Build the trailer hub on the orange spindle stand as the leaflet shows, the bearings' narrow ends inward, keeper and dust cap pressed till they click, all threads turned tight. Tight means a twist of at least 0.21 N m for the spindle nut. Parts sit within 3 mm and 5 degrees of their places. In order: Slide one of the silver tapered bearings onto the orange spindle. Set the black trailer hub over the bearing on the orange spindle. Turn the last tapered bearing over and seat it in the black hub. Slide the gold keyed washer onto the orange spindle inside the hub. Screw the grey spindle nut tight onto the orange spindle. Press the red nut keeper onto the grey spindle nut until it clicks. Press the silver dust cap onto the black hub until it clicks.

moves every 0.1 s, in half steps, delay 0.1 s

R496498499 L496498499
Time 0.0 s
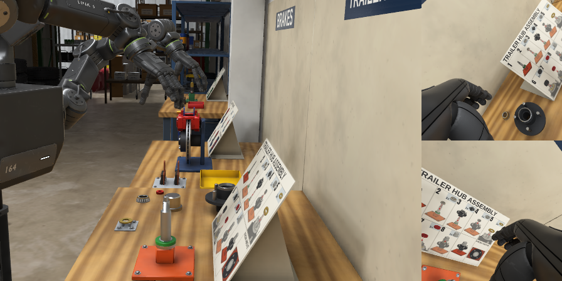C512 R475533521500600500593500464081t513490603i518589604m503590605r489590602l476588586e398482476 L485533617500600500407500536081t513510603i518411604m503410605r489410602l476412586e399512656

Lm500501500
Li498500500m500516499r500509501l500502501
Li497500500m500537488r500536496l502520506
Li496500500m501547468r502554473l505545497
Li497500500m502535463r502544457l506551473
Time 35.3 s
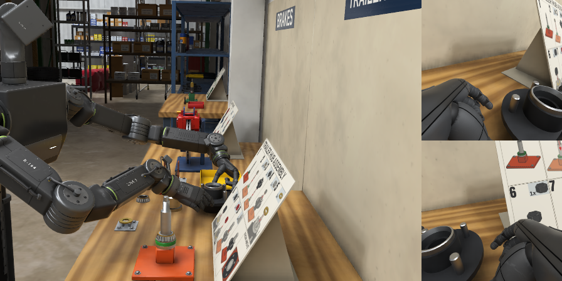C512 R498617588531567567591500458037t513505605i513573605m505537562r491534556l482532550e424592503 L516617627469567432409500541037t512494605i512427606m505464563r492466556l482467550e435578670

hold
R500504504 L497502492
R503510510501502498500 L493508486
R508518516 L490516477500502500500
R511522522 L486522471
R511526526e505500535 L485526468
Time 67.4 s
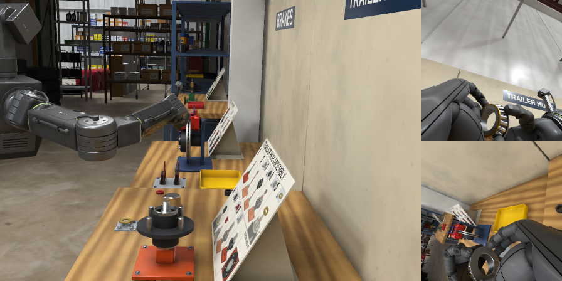C512 R471555634446499584573550547040t512511605i520564605m505563605r492535548l482534543e435555523 L471554634554500416458587473029t512489591i513432591m505462553r491465547l482465543e376581702

Lt501505504i500495505m500501503r500501503l500501502
Lt501505504m500501506l501502503
Lm500501506r500501506l500501503
Lt500502501m500500505
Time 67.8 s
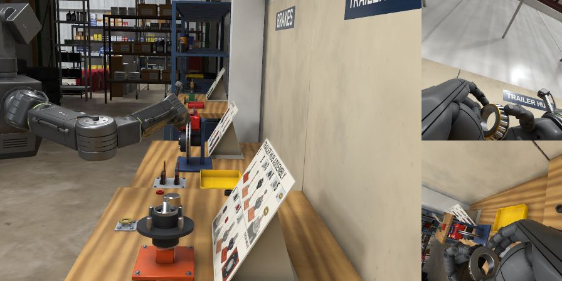C512 R471555634446499584573550547040t512511605i520564605m505563605r492535548l482534543e435555523 L471554634554500416458587473036t512494595i513427596m505464557r491466550l482467545e376581702

Lm500500504l500500501
Lr500500502l500500501
Lr500500502l500500501
Ll500500501
Ll500500501
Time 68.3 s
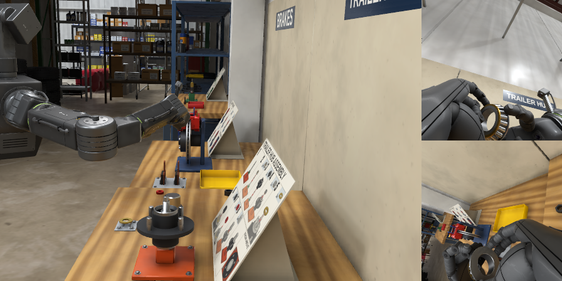C512 R471555634446499584573550547040t512511605i520564605m505563605r492535548l482534543e435555523 L471554634554500416458587473038t512495595i513427596m505464562r491466555l481467548e376581702

Ll500500501
Ll501500501
R500498494 L494498507l501500501
R504498483 L487498516
R510502461492500497500 L472498537l500500501
R510506434483500490500 L456500563
R507510405472502483500 L441502588503498507500
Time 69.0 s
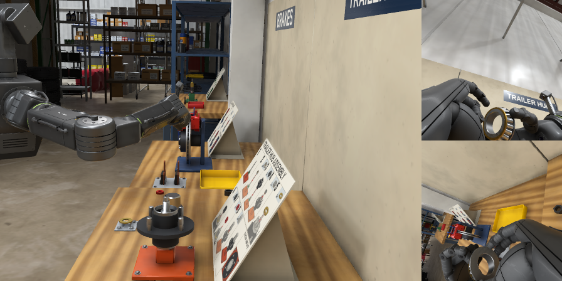C512 R473556630446501584573550546040t512511605i520564605m505563605r492535548l482534543e433554521 L469554637555500416458587473038t512495595i513427596m505464562r491466555l482467549e372581706

R503514384465500477500t501519497m501491498r499501499l500501500 L428508606507494517500
R503516372459500473500 L419512616510490526500
R503518367457500472500 L416518620512486536500
R502518364455500473500 L416520620514484540500
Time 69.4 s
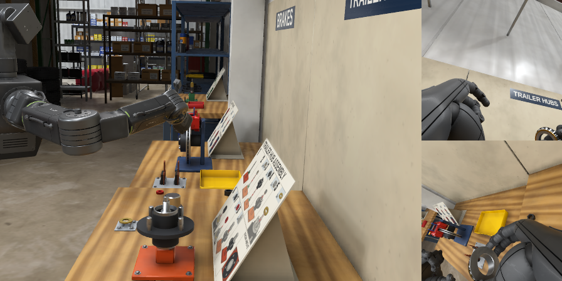C512 R474559612448523582580549536040t512511605i520564605m506563606r491536547l481535543e424548512 L459556654558508419451583474038t512495595i513427596m505464562r491466555l482467549e356582720

R502520364455500473500 L416522620517482543500
R502520364453500474500e442472463 L416522620517482543500
R502520364452500472500 L416522620518482545500e377470549
R502520366454500471500 L416524620518482545500e381448548
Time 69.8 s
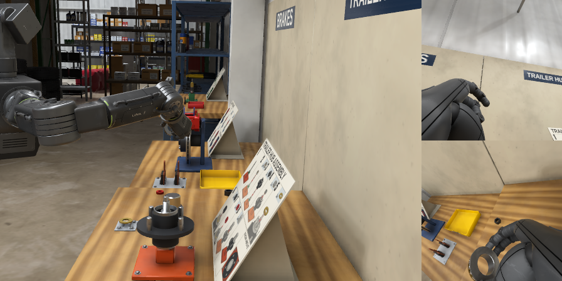C512 R475563590454550574587544524040t512511605i520564605m506563606r491536547l481535543e414542505 L446561673561528426436572475038t512495595i513427596m505464562r491466555l482467549e336582728

R502522364454500471500 L416522620516482545500
R500522366455500473500 L416522620516482545500
R500522366453500474500 L418522619516482545500
R500522366453500474500 L418522619518482545500
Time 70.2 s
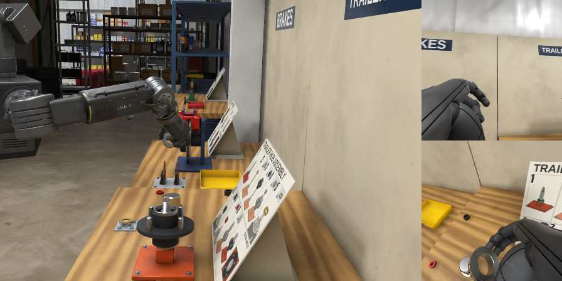C512 R476567569464572559593534514040t512511605i520564605m506563606r491536547l481535543e404538501 L434565692559549436422557473038t512495595i513427596m505464562r491466555l482467549e318570734

R500522366452500472500 L421524620516482545500
R500524366452500472500 L421522620516482545500
R500524366452500472500 L421522620516482545500
R500524366453500474500 L421522620518482545500
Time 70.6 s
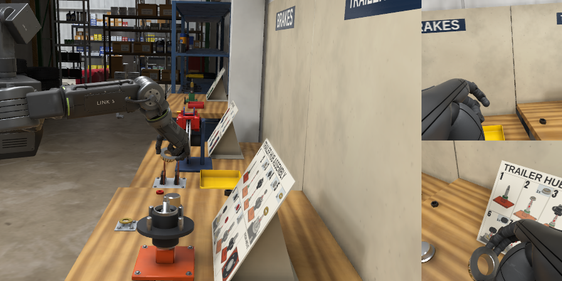C512 R477572547477589539597522507040t512511605i520564605m506563606r491536547l481535543e394534498 L421570712550568447414539469038t512495595i513427596m505464562r491466555l482467549e304561735

R500524366455500473500 L422524622518482545500
R500524371455500475500 L422524622518482545500
R500522382458500476500e457492496 L422524622516482545500
R499518399464500480500 L426522616515482543500
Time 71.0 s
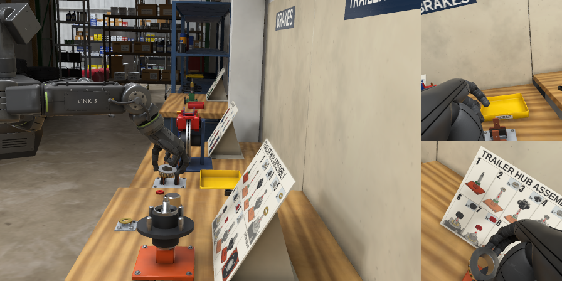C512 R478576525490598516599510503040t512511605i520564605m506563606r491536547l481535543e386531497 L409574731537583458410521463038t512495595i513427596m505464562r491466555l482467549e298555734

R499514421472500483500t503519497 L433522607516482541500
R497510445480500488500 L441520590514486535500
R498506468488500492500 L454516572511488528500
L468512549507492519500
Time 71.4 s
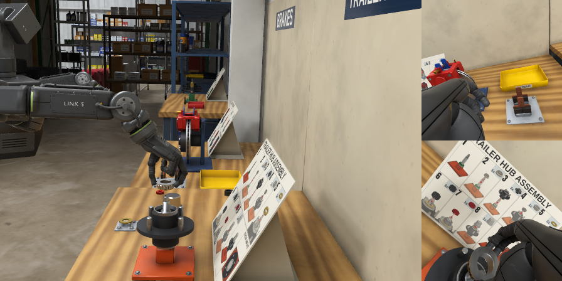C512 R479579513499600502600501502040t513511605i520564605m506563606r491536547l481535543e383531497 L398578748522592467410505456038t512495595i513427596m505464562r491466555l482467549e296554734

hold
L492502512
hold
hold
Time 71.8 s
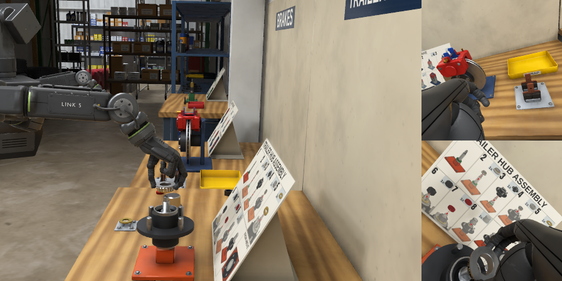C512 R479579512500600500600500502040t513511605i520564605m506563606r491536547l481535543e382531497 L395579753517594469411501454038t512495595i513427596m505464562r491466555l482467549e297554734

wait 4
R499498498
Rt500520497 L497500499
hold
hold
hold
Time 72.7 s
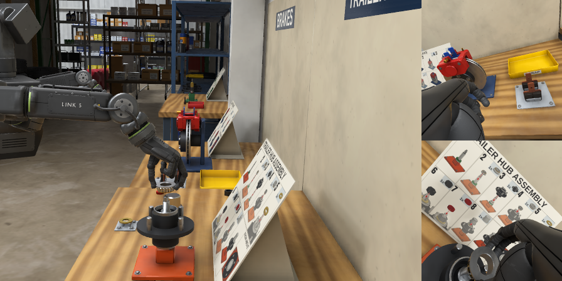C512 R479579512500600500600500502040t513511605i520564605m506563606r491536547l481535543e382531497 L395579753517594470411501454038t512495595i513427596m505464562r491466555l482467549e297554734

R499504498501500504500
R499512496502500506500
R499528496503500507500
R499542496
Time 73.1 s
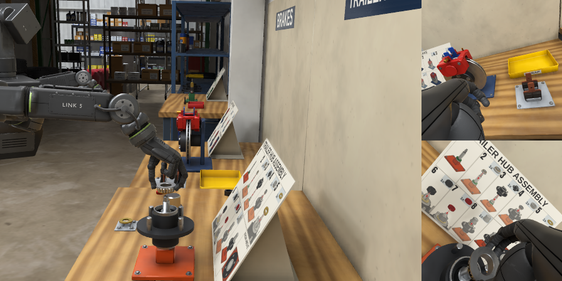C512 R479580511498600501600502502040t512511605i520564605m506563606r491536547l481535543e383531497 L395579753517594470411501454038t512495595i513427596m505464562r491466555l482467549e297554734

R499550498
R497552499
R497542499
R497532499
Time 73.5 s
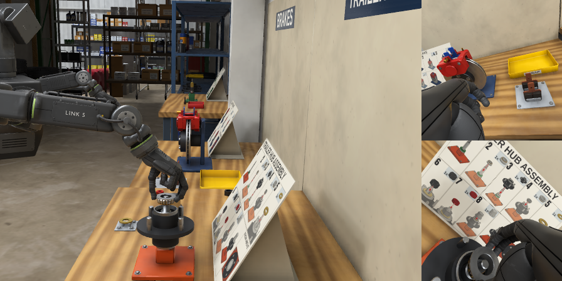C512 R479588511496600502600504502040t512511605i520564605m506563606r491536547l481535543e385532497 L395579753517594470411501454038t512495595i513427596m505464562r491466555l482467549e297554734

R498518501
hold
hold
hold
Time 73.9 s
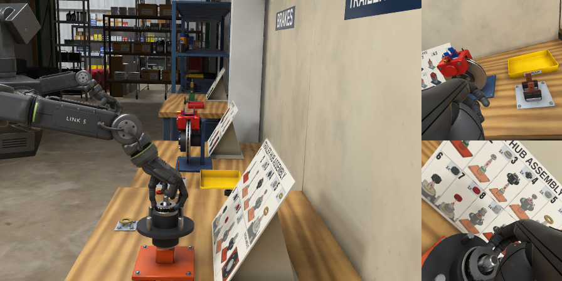C512 R479591511497600501600503502040t512511605i520564605m506562605r491536547l481535543e385532497 L395579753517594470411501454038t512495595i513427596m505464562r491466555l482467549e297554734

Rt501515498i499493499m500494498
Rt500505500i500498500m500498500
R497502499t500499500i500501500m500501500
Rt500499500i500501500
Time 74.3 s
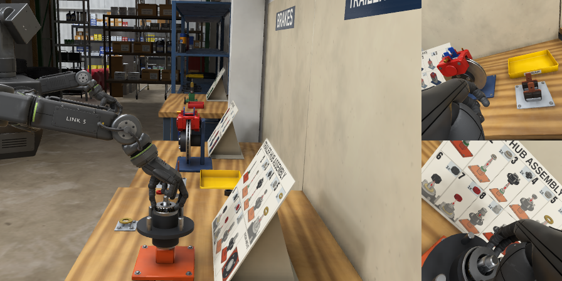C512 R479591511497600501600503502042t512509605i520564605m505563605r491536547l481535543e385532497 L395579753517594470411501454038t512495595i513427596m505464562r491466555l482467549e297554734

Rt500499500i500502500m500502501
Rt500499500i500503500m500503501
Rt500495500i500506500m500509501r500499501l500500501
Ri500507500m500514500
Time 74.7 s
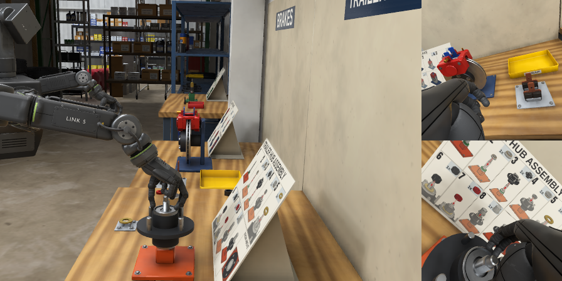C512 R479591511497600501600503502047t512507605i520568605m505564605r491536547l481535543e385532497 L395579753517594470411501454038t512495595i513427596m505464562r491466555l482467549e297554734

Rt500498500m500515500r500498505l501498504
Rm500507500r500499503l501497504
R497498499m500499500r501498504l501499504
R497490499r501499503l500500503
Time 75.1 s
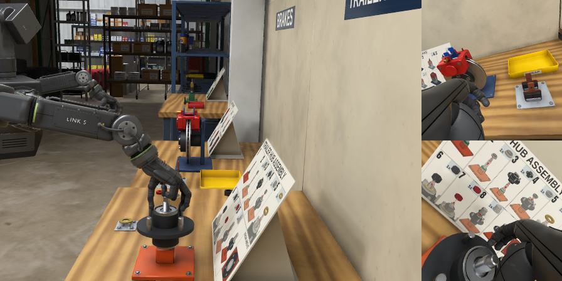C512 R479592511496600501600504502058t512505605i520573605m505577605r491534551l482533547e385532497 L395579753517594470411501454038t512495595i513427596m505464562r491466555l482467549e297554734

R497478499m500497500
R499460498r500500502
R499446498r500501502l500500501
R500446500
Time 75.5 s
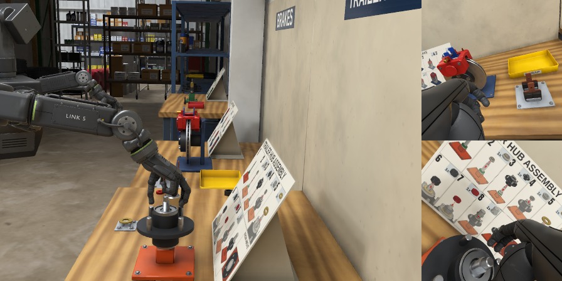C512 R479587511496600501600504502056t512505605i520573605m505574605r492533554l482533549e385532497 L395579753517594470411501454038t512495595i513427596m505464562r491466555l482467549e297554734

R500456500
R498472501
hold
R497494499
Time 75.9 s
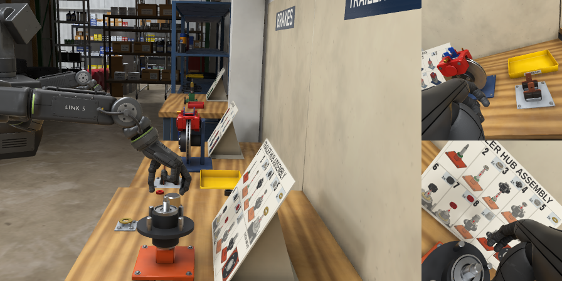C512 R480581511496600501600504502056t512505605i520573605m505574605r492534555l482533550e384531497 L395579753517594470411501454038t512495595i513427596m505464562r491466555l482467549e297554734

hold
hold
E493500
E474500
E444500
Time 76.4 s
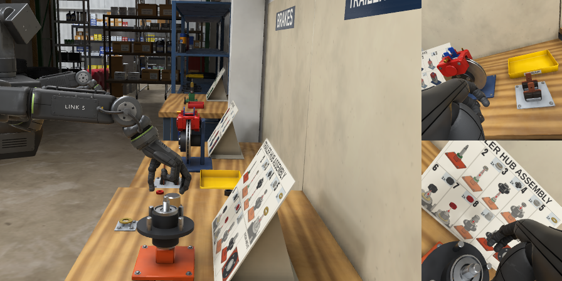C512 R480581511496600501600504502056t512505605i520573605m505574605r492534555l482533550e384531497 L395579753517594470411501454038t512495595i513427596m505464562r491466555l482467549e297554734

E411500
E382500
E360500
E349500
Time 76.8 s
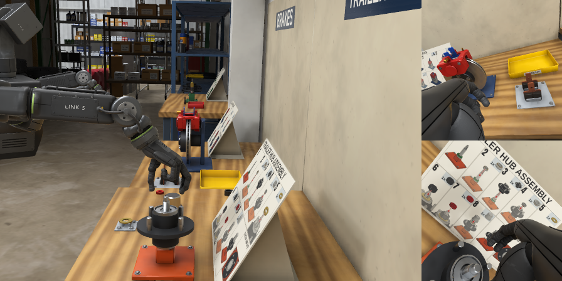C512 R480581511496600501600504502056t512505605i520573605m505574605r492534555l482533550e384531497 L395579753517594470411501454038t512495595i513427596m505464562r491466555l482467549e297554734

E349501
R498498499 E360501
E381500
E410500
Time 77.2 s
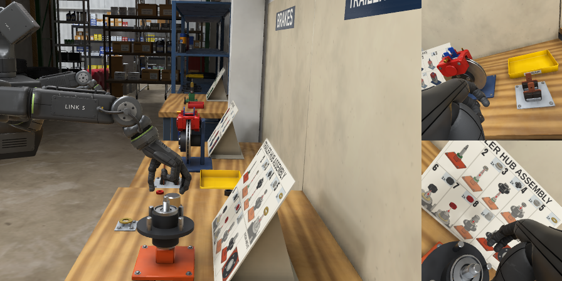C512 R480581511496600501600504502056t512505605i520573605m505574605r492534555l482533550e384531497 L395579753517594470411501454038t512495595i513427596m505464562r491466555l482467549e297554734

E445500
hold
hold
hold
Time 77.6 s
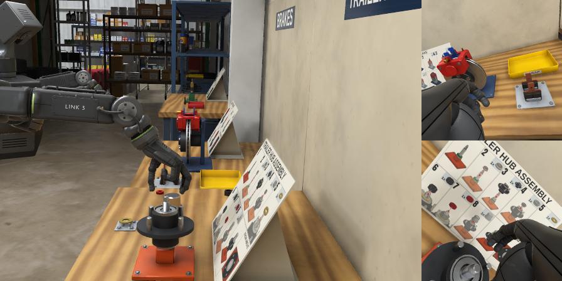C512 R480581511496600501600504502056t512505605i520573605m505574605r492534555l482533550e384531497 L395579753517594470411501454038t512495595i513427596m505464562r491466555l482467549e297554734

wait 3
R494494505500494500500t500501500i499498500m500498500
R491488511500490500500m500499500
R486480522500480500500t501508500i499495500m500496500r500500499l501500499
R479474532500470500500t501500500i500499500m500499500r499500500l501500500
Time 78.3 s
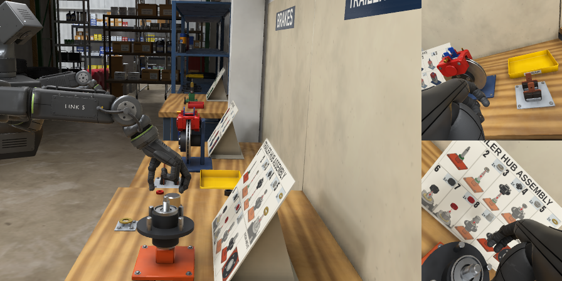C512 R479580512496600501600504505054t512505605i520571605m505573605r492534555l482533550e384531497 L395579753517594470411501454038t512495595i513427596m505464562r491466555l482467549e297554734

R474476543500460500500t500507500i500497500m500496500r500500499
R469480551502454498500t500498500i500502500m500501500r500500501l500500501
R468492556502452498500
R466500558502450500500
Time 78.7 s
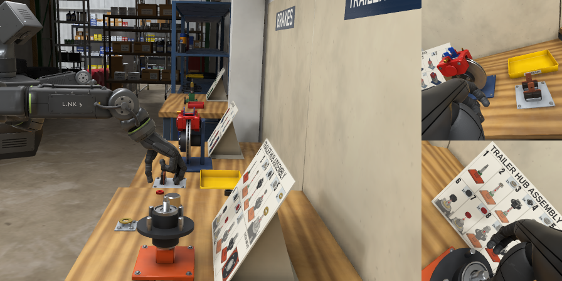C512 R475577519497600500596503526048t513509605i520570605m505570605r492534555l482533550e382533497 L395579753517594470411501454038t512495595i513427596m505464562r491466555l482467549e297554734

R466512560502450500500
R464520560502448500500
R464528562502448500500
R464534562502448500500
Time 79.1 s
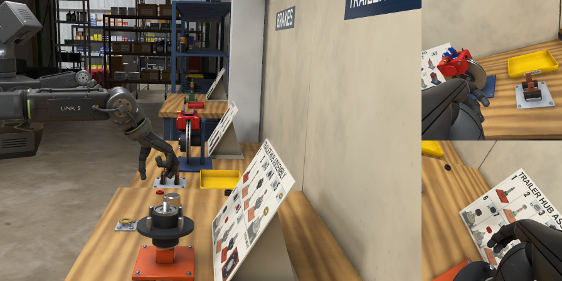C512 R470579528497600500586503552052t513507605i519571605m505572605r492534556l482533550e381536496 L395579753517594470411501454038t512495595i513427596m505464562r491466555l482467549e297554734

R464538562502450500500
R464542562502450498500
R464544562502450498500
R464546562502450500500
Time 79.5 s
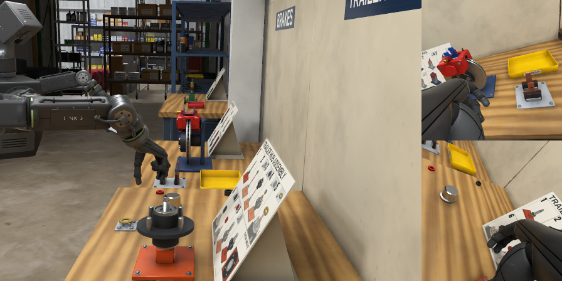C512 R465585538498600499568502573052t513507605i519571605m505572605r492534556l482533550e382539496 L395579753517594470411501454038t512495595i513427596m505464562r491466555l482467549e297554734

R462548562502450500500e520522500
R462548562502450500500e524524502 Le500494500
R462546562502448500500
R464546562500448498500
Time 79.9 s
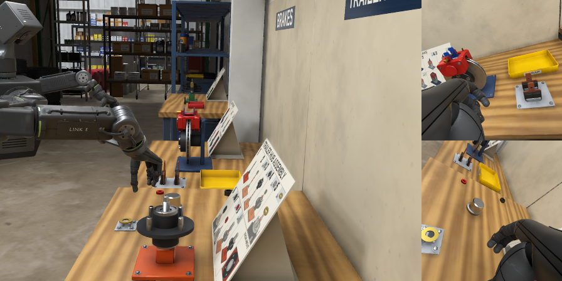C512 R459593548498600500545501589052t513507605i519571605m505572605r492534556l482533550e386542496 L395579753517594470411501454038t512495595i513427596m505464562r491466555l482467549e297553734

R464546562500450498500
R464546562502450500500
R462546562502450500500
R464546562502450500500
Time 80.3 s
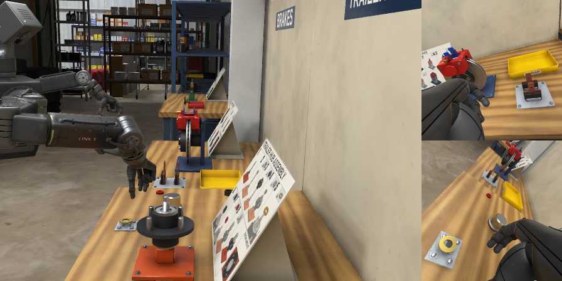C512 R454600558499600499518501598052t513507605i519571605m505572605r492534556l482533550e392544497 L395579753517594470411501454038t512495595i513427596m505464562r491466555l482467549e297553734

R466544558502452500500
R469538553502456500500
R474530541500466500500
R481522530500476498500
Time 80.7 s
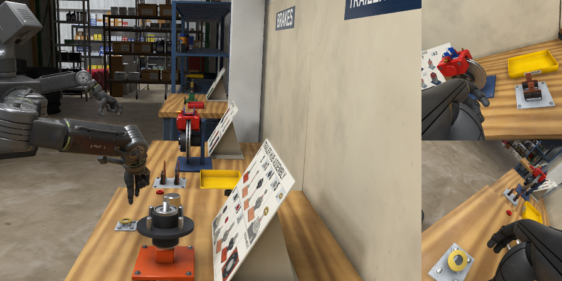C512 R449607568499600500493500600052t513507605i519571605m505572605r492534556l482533550e400546499 L395579753517594470411501454038t512495595i513427596m505464562r491466555l482467549e297553734

hold
hold
hold
R498500500
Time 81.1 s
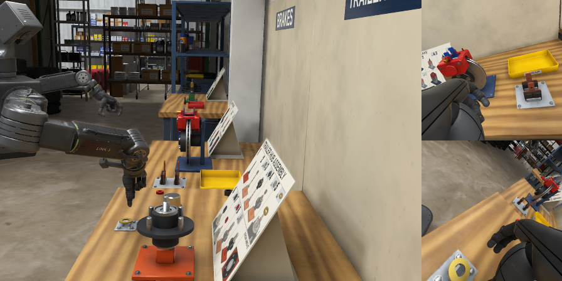C512 R447610571500600500485500599052t513507605i519571605m505572605r492534556l482533550e402546499 L395579753517594470411501454038t512495595i513427596m505464562r491466555l482467549e296553734

hold
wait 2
R494508499
R492520497
R485540495500498502500
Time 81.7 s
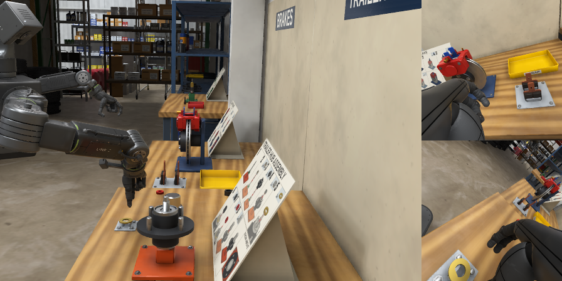C512 R447610571500600500485500599052t513507605i519571605m505572605r492534556l482533550e402546499 L395579753517594470411501454038t512495595i513427596m505464562r491466555l482467549e296553734

R481556494
R481562494
R485558495502500500500
R492546497
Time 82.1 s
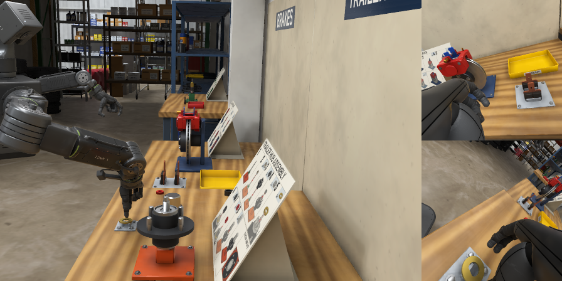C512 R444620570499600500484500599052t513507605i519571605m505572605r492534556l482533550e403546500 L395579753517594470411501454038t512495595i513427596m505464562r491466555l482467549e296553734

R496536498
R498522498
hold
hold
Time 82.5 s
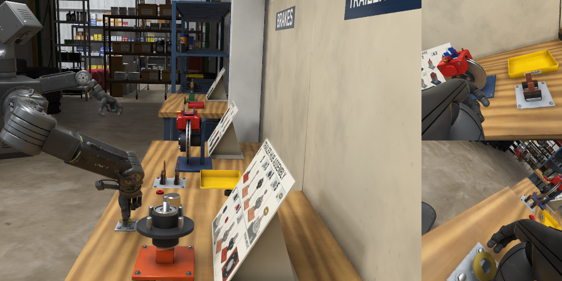C512 R444625570499600501484499599052t513507605i519571605m505572605r492534556l482533550e405547500 L395579753517594470411501454038t512495595i513427596m505464562r491466555l482467549e296553734

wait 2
Rt500504500i500495500m500495500
hold
Ri500495500m500495500
Rt500504500i500495500m500495500
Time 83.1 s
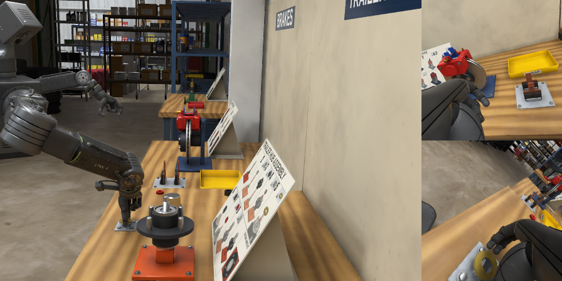C512 R444625570500600501484499599045t513510605i519567605m505568605r492534556l482533550e405547500 L395579753517594470411501454038t512495595i513427596m505464562r491466555l482467549e296553734

Rt500504500i500495500m500495500
Rt500504500i500495500m500495500
Rt500504500i500495500m500495500
Rt500505500i500495500m500495500
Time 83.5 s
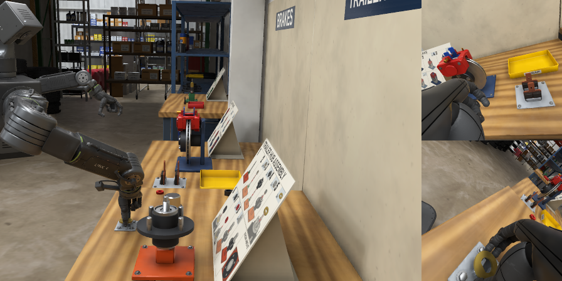C512 R444625570500600501484499599035t513514605i519562605m505562605r492534556l482533550e405546500 L395579753517594470411501454038t512495595i513427596m505464562r491466555l482467549e296553734

Rt500501500i501500500m500499500
Rt500508498i500498499m500497498r500500499l500500499
Rt501516497i499494499m500494498r500500497l500500498
R498500500t501520495i499491498m500492497
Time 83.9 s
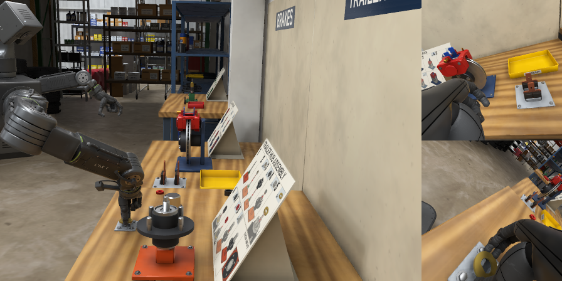C512 R444625570500600501484499599033t513516605i520561605m505561605r492534555l482533549e405546500 L395579753517594470411501454038t512495595i513427596m505464562r491466555l482467549e296553734

Rt501518496l501500498
Rt501518496i499490498m500490497r500500498l501500498
Rr500500498
Rr500500498l500500498
hold
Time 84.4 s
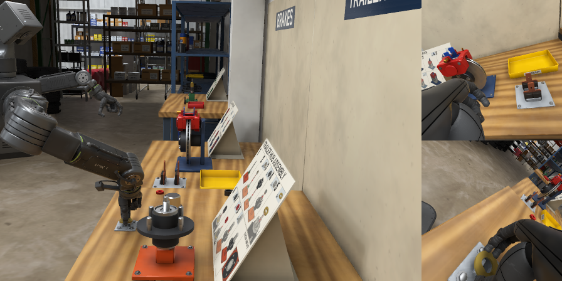C512 R444625570500600501484499599031t513516604i520560605m505560605r492534551l482533546e405547501 L395579753517594470411501454038t512495595i513427596m505464562r491466555l482467549e296553734

Rr500500498l500500498
hold
R498492498
R498480498t502518496r500501498l500501499
R500454496500504500500e475502489
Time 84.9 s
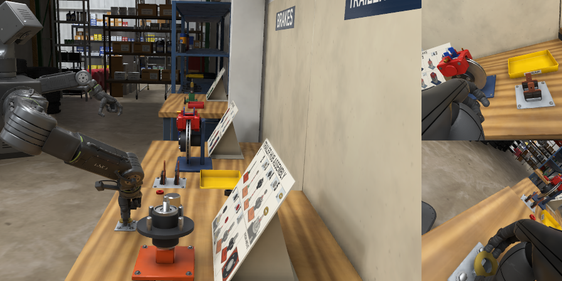C512 R444624570500600501484499599031t513516604i520560605m505560605r492534549l482533544e404546500 L395579753517594470411501454038t512495595i513427596m505464562r491466555l482467549e296553734

R503424494500514500500e458496486
R507394487500524500500
R510374479500536500500r499501499l500501499
R511362475500542500500
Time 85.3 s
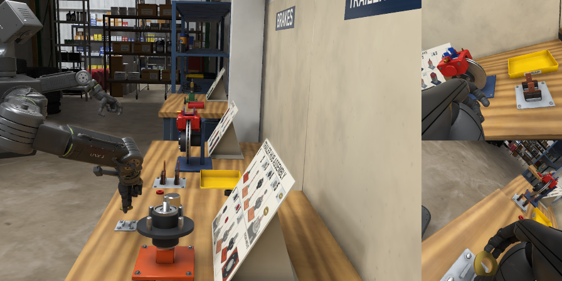C512 R445609568500600501495499600031t513516605i520560605m505560605r492535548l482534544e396545498 L395579753517594470411501454038t512495595i513427596m505464562r491466555l482467549e296552734

R513358471500548500500
R518362464500550500500
R524374455502550502500
R531392445502552502500
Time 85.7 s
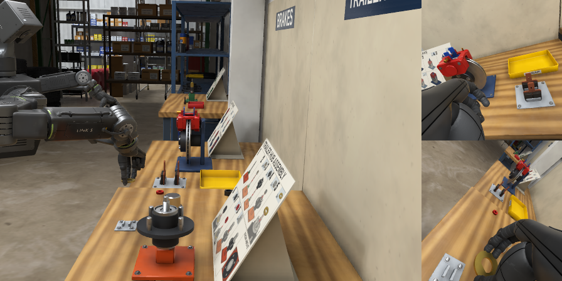C512 R448588563500600501521499598031t513516605i520560605m505560605r491536547l482535543e386542496 L395579753517594470411501454038t512495595i513427596m505464562r491466555l482467549e296552734

R539412430502552502500e466492497
R548438415500552500500e472494499
R556462402500552500500e476496498
R563484389500552500500e484496500
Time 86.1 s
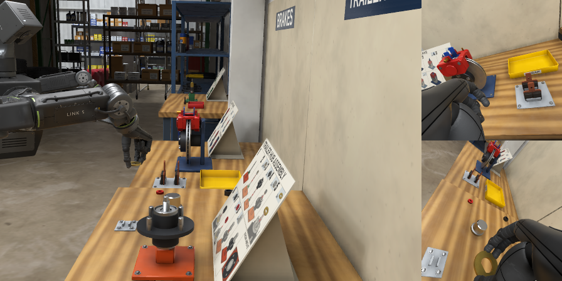C512 R455576551500600501548499588031t513516605i520560605m505560605r491536547l482535543e381541495 L395580753517594470411501454038t512495595i513427596m505464562r491466555l482467549e297553734

R568502380500552500500
R572516374500550500500
R573522372500550498500
R572524376500548498500
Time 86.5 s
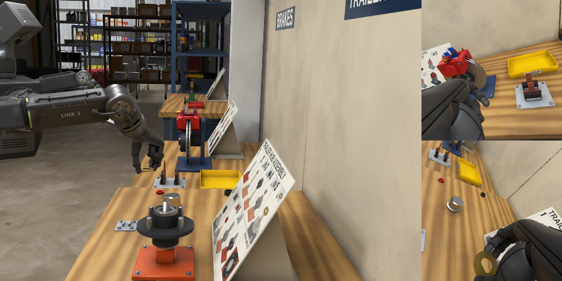C512 R467577532500600502570499571031t513516605i520560605m505560605r491536547l482535543e381541495 L395579753517594470411501454038t512495595i513427596m505464562r491466555l482467549e297553734

R568524380498546498500
R558520400498538498500
R542516423498530498500
R527510451498520498500
